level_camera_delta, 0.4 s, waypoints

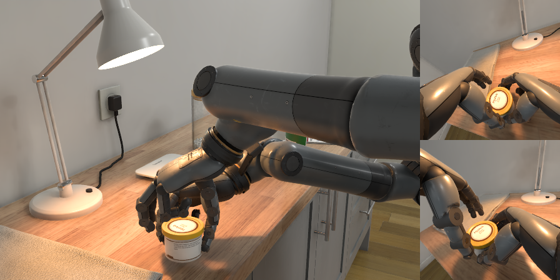R -51 392 706, -24 65 -72, -96 -6 27, 53, tips 17 4 124, 26 75 125, 6 72 124, -14 43 57. L -47 341 681, -1 99 16, 100 0 7, 84, tips 17 3 124, 28 -97 125, 6 -97 125, -13 -40 67. Camera 439, 0 30 96, 100 1 0

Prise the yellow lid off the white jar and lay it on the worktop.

R500500500500500500486t505544491i498478494m500479492r500499500 L499515505500500500490t500496500i500506500m500507500r500500500
